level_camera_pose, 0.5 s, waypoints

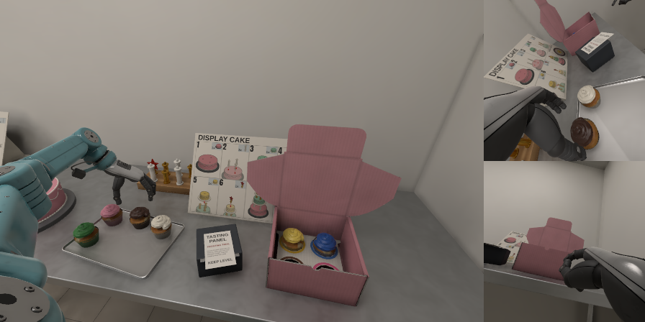R 211 541 151, -32 51 80, 36 -71 60, 0, tips 33 78 95, 29 110 121, 5 40 64. L -346 440 577, -5 100 -3, -94 -6 -33, 78, tips 15 -1 124, 21 -93 125, 5 -94 125. Base. Head 39 28. Camera 1408, 0 46 89, 100 0 0
R553635288468551580536429560000t500500500i500500500m500500500 L413610394495600497406494467078t500500500i500500500m500500500 B500500500 E500500

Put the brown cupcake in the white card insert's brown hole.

L413628395495600497406494467078
